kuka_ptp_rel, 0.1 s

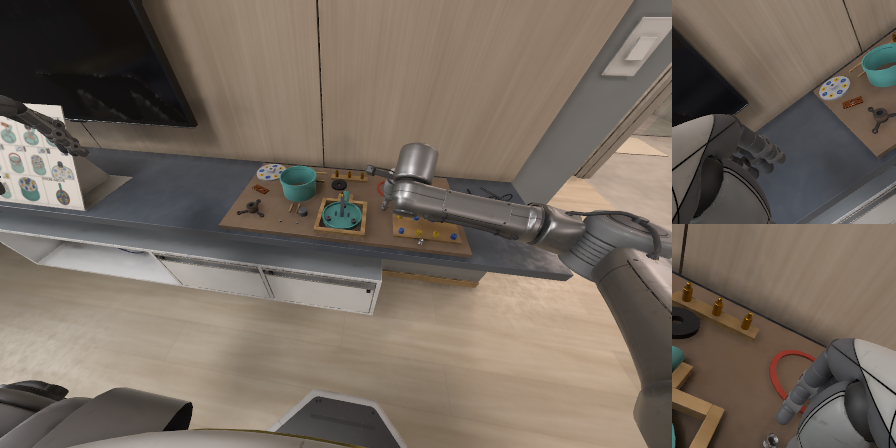R joints 67 41 -67 112 38 -84 93, 678 -54 42, 5 14 -99, 99 -13 3, 12, tips 15 31 135, 17 71 135, 7 47 80, -11 43 71. L joints -13 81 61 126 94 -101 26, 386 554 280, 0 0 -100, -100 0 0, 104, tips 9 10 133, 25 -112 135, 7 -113 135, -11 -113 131. Torso joints 539. Base. Head 9 45. Camera 134 15 480, 69 11 -71, 15 -99 0

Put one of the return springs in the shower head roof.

R: PTP_REL {A1 -0.15, A2 -0.04, A3 -0.08, A4 -0.01, A5 -0.19, A6 0.07, A7 0.04}
R: GRIP(12.5)
